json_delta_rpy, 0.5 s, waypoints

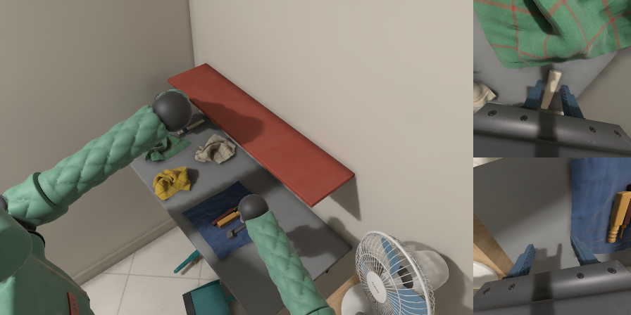R 712 -78 101, 18 1 -98, -7 100 0, 70. L 809 636 26, 37 9 -92, -9 99 6, 36. Base. Camera 285 -556 1164, 39 57 -72, 82 -57 0

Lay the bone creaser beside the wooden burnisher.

{"right": {"position": {"x": 0.1, "y": -0.2, "z": 0.0}}, "left": {"position": {"x": 0.1, "y": 0.2, "z": -12.3}}, "base": {"forward": -0.2, "left": -0.1, "turn_left": 0.0}}
